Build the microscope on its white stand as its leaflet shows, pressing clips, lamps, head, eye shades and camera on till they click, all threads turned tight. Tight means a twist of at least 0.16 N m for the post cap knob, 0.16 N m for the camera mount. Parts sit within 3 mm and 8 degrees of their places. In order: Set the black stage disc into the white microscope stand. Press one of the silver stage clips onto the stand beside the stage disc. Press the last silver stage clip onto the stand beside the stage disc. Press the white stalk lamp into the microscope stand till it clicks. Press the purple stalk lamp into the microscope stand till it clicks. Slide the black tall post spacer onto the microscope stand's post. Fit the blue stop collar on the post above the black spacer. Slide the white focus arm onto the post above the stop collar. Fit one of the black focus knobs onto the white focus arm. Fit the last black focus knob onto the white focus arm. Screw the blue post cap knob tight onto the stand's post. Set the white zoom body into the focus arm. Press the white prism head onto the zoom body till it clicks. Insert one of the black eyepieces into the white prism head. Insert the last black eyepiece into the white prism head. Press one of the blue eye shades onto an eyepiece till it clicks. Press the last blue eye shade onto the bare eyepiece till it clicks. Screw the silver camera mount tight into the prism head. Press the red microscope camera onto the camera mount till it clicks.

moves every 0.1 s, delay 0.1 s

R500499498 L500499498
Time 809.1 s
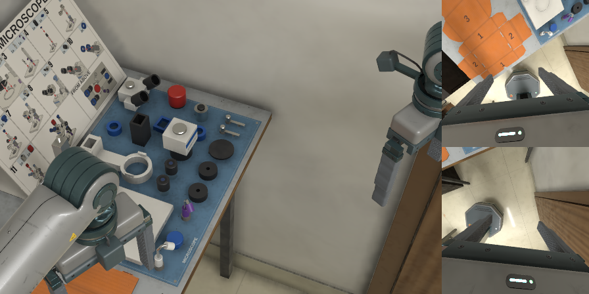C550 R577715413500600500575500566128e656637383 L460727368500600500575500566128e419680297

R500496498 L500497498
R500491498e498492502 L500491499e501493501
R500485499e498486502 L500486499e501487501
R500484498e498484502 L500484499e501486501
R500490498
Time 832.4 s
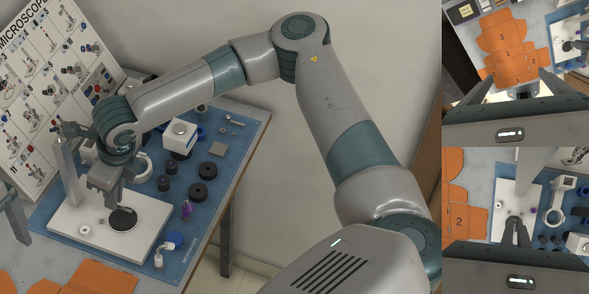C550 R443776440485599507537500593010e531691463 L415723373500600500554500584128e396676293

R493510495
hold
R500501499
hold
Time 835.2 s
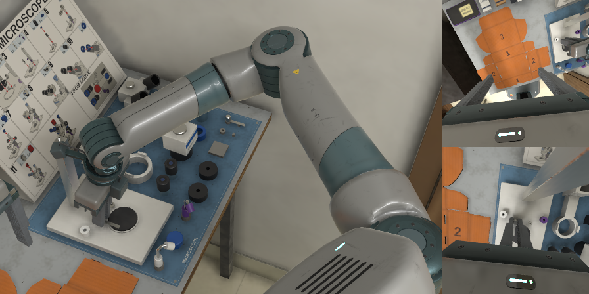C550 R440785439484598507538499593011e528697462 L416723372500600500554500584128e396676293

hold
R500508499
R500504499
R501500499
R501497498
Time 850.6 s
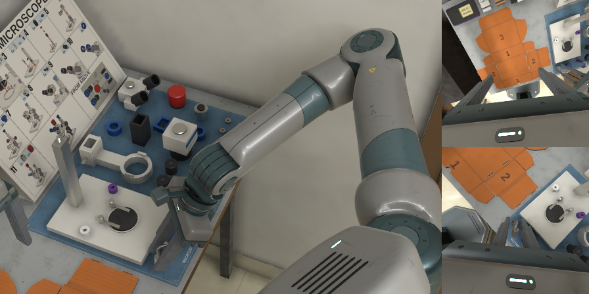C550 R470786415457589486470500595031e569702466 L416723373500600500554500584128e396676293

hold
R500499499500500500469
hold
hold
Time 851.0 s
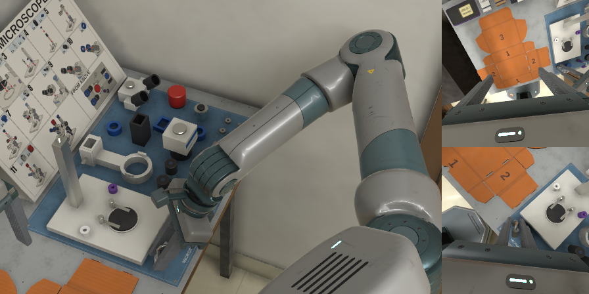C550 R470786415457589486470500595015e569702466 L416723373500600500554500584128e396676293

hold
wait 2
R500492498
R498484499
R488473503
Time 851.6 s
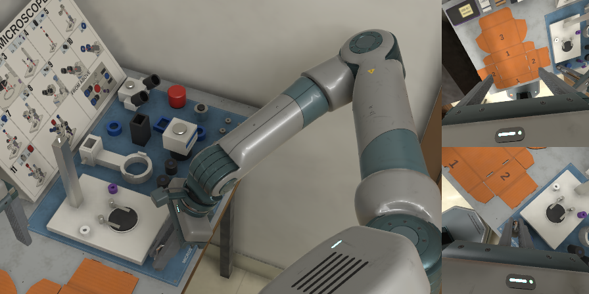C550 R470784415457589486470500595014e569701466 L416723373500600500554500584128e396676293

R475467508e478481501
R458470514501500499500e463480502
R444476519501499498500e451485501
R436485525e447492499
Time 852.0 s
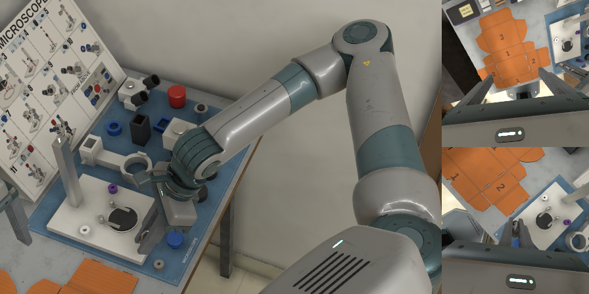C550 R458775419458590486470500595014e560695467 L416723373500600500554500584128e396676293

R434491528e445495496
R438493529501500500500
R444494527501500500500
R461501519
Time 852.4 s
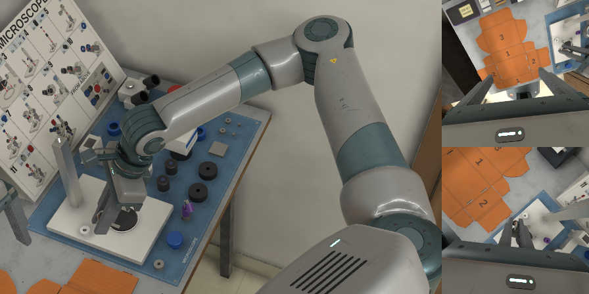C550 R437773429460591486469501595014e543694465 L415723373500600500554500584128e396676293

R477508511501500500500
R491510504
R498505501
hold
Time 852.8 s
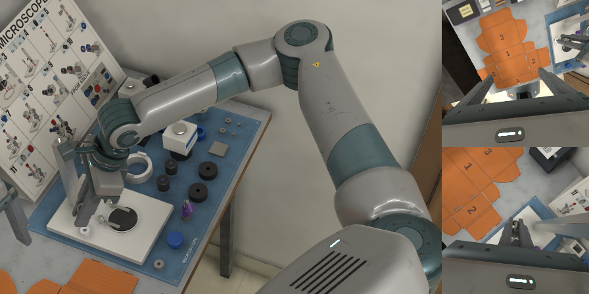C550 R431775432460591487469500595014e538695464 L416723373500600500554500584128e396676293

hold
hold
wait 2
R501503499
R501507498
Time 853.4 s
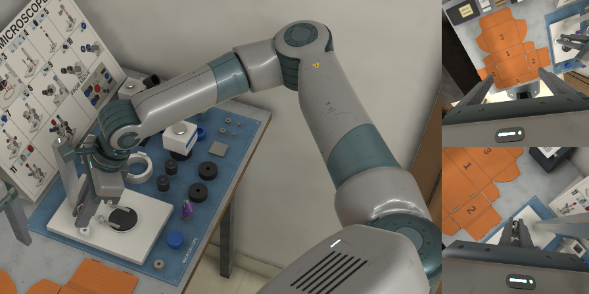C550 R431776432460591487469500595014e538696464 L416723373500600500554500584128e396676293

R501511498
R500512498
R500511499
R500509499
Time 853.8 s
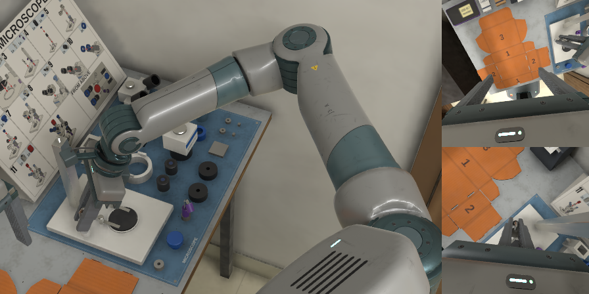C550 R432780432460591487469500595015e538698464 L416723373500600500554500584128e396676293

R500506499
hold
hold
hold
R500505499
